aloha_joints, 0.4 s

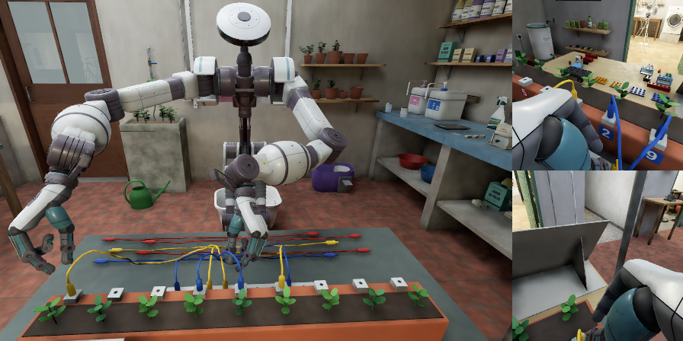R joints 102 48 -85 67 57 -51 84, 984 -428 195, 27 33 -90, 71 -71 -5, 2, tips 22 42 153, 24 75 155, 9 54 93. L joints 84 18 -70 80 20 -75 116, 918 -39 119, 33 -40 -85, -71 -70 5, 3, tips 22 -42 153, 24 -75 155, 9 -54 93. Torso joints 480. Base. Camera 1457 -14 602, -92 5 -39, 5 100 0
[1.462, 0.315, -1.223, 1.388, 0.353, -1.311, 2.021, 0.02, 0.022, -0.042, 0.153, 0.024, -0.075, 0.155, 0.009, -0.054, 0.093, 1.779, 0.835, -1.488, 1.167, 0.998, -0.888, 1.470, 0.02, 0.022, 0.042, 0.153, 0.024, 0.075, 0.155, 0.009, 0.054, 0.093, 0.480, 0.000, 0.000, 0.000]

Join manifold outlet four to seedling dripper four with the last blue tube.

[1.547, 0.389, -1.273, 1.500, 0.428, -1.489, 1.821, 0.02, 0.022, -0.041, 0.153, 0.024, -0.075, 0.155, 0.009, -0.054, 0.093, 1.854, 0.887, -1.556, 1.314, 0.890, -1.050, 1.369, 0.02, 0.022, 0.042, 0.153, 0.024, 0.075, 0.155, 0.009, 0.054, 0.093, 0.481, 0.000, 0.000, 0.000]
